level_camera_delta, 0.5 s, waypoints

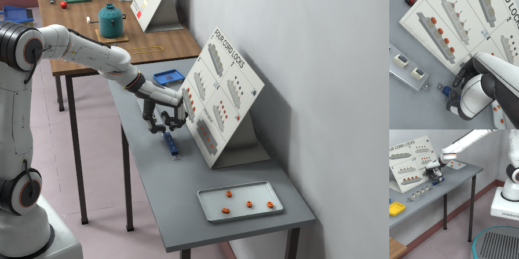R -68 1051 1594, 12 98 -18, 96 -7 28, 0, tips 24 51 154, 26 82 156, 8 61 105, -14 57 94, -30 55 85. Base. Camera 1077, 1 55 84, 100 -1 0

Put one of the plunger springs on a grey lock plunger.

R500509501501501500501t500500500i499500500m500500500r500500500l500500500
